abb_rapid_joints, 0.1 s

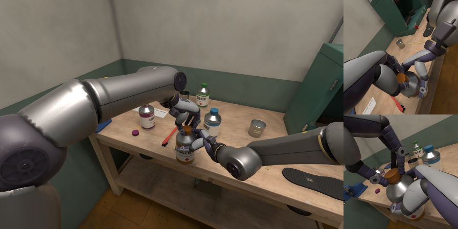R joints 1 16 131 142 28 -107, 491 -69 126, 30 81 -50, 93 -36 0, 75, tips 19 12 137, 28 109 139, 5 99 138, -16 101 134. L joints -40 31 80 -1 47 -25, 486 -81 199, 2 -1 -100, -46 89 -2, 27, tips 21 -30 136, 24 -73 138, 6 -75 138, -13 -68 134. Camera 58 -4 580, 81 -4 -59, -4 -100 0
T_ROB_R: MoveAbsJ [1.5,15.7,130.7,142.4,28.1,-106.5], vmax, fine, tool0;
T_ROB_R: g_MoveTo 75.3;
T_ROB_R: Set_thumb [18.5,11.8,136.6];
T_ROB_R: Set_index [27.8,108.7,138.9];
T_ROB_R: Set_middle [5.5,98.5,138.0];
T_ROB_R: Set_ring [-16.2,100.6,134.3];
T_ROB_L: MoveAbsJ [-40.4,31.3,79.5,-0.9,47.0,-25.0], vmax, fine, tool0;
T_ROB_L: g_MoveTo 27.1;
T_ROB_L: Set_thumb [20.7,-30.4,136.3];
T_ROB_L: Set_index [24.4,-73.0,138.2];
T_ROB_L: Set_middle [5.5,-75.0,137.9];
T_ROB_L: Set_ring [-13.3,-68.5,133.8];

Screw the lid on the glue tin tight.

T_ROB_R: MoveAbsJ [1.4,15.6,129.7,139.5,27.2,-103.8], vmax, fine, tool0;
T_ROB_R: g_MoveTo 60.0;
T_ROB_R: Set_thumb [19.0,44.8,130.6];
T_ROB_R: Set_index [30.1,99.7,140.8];
T_ROB_R: Set_middle [4.5,84.5,136.0];
T_ROB_R: Set_ring [-18.2,97.1,134.4];
T_ROB_L: MoveAbsJ [-40.2,31.4,79.2,-0.4,47.5,-26.0], vmax, fine, tool0;
T_ROB_L: g_MoveTo 13.7;
T_ROB_L: Set_thumb [19.8,-32.9,135.8];
T_ROB_L: Set_index [24.4,-71.5,137.7];
T_ROB_L: Set_middle [5.5,-74.6,137.4];
T_ROB_L: Set_ring [-13.4,-68.4,133.8];
